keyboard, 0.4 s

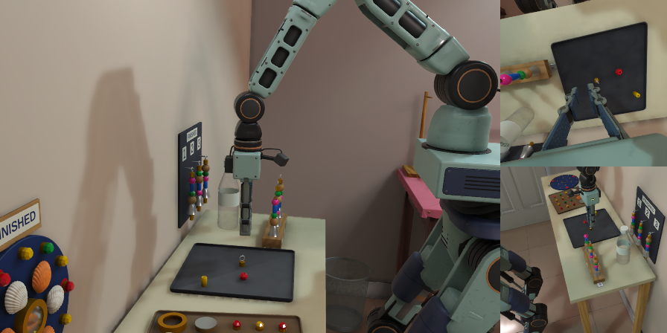R 4 405 1079, 1 100 0, -5 0 -100, 22. Base. Camera 499, 1 24 97, 100 -4 0

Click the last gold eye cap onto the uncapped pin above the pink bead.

> a4 f26 s34 q1
